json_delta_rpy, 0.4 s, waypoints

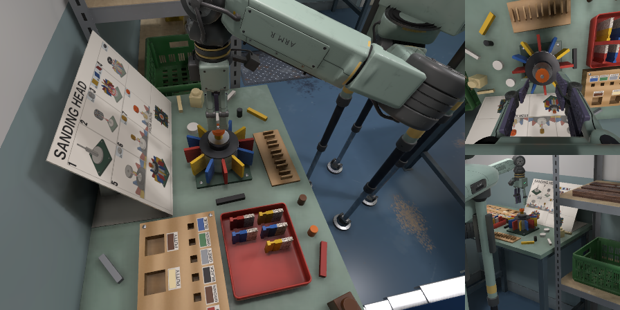R 731 -87 991, 0 0 -100, 49 87 0, 50. Base. Camera 939 286 1392, -34 -51 -79, -83 56 0

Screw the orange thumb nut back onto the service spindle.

{"arm": {"position": {"x": 0.0, "y": 0.0, "z": 56.0}, "rotation": {"roll": 0.1, "pitch": 0.0, "yaw": 0.1}}, "base": {"forward": -0.5, "left": 0.2, "turn_left": 0.0}}
